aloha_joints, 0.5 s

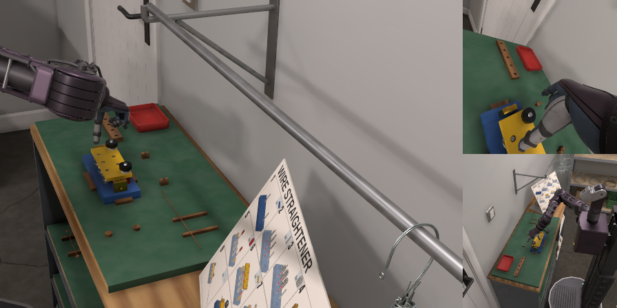R joints 80 56 -105 131 35 -57 66, 421 -111 110, 1 0 -100, 90 44 0, 60, tips 12 -10 103, 13 89 104, 5 36 64, -9 34 55, -18 33 50. Torso joints 673. Base. Camera -47 -1505 841, 44 76 -47, 87 -48 3
[1.399, 0.983, -1.834, 2.293, 0.614, -0.997, 1.159, 0.74, 0.012, -0.010, 0.103, 0.013, 0.089, 0.104, 0.005, 0.036, 0.064, -0.009, 0.034, 0.055, -0.018, 0.033, 0.050, 0.673, 0.000, 0.000, 0.000]

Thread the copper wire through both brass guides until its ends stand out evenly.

[1.421, 1.122, -1.825, 2.287, 0.669, -0.945, 1.095, 0.35, 0.013, 0.013, 0.091, 0.013, 0.066, 0.091, 0.005, 0.037, 0.063, -0.009, 0.034, 0.055, -0.018, 0.033, 0.050, 0.673, 0.000, 0.000, 0.000]
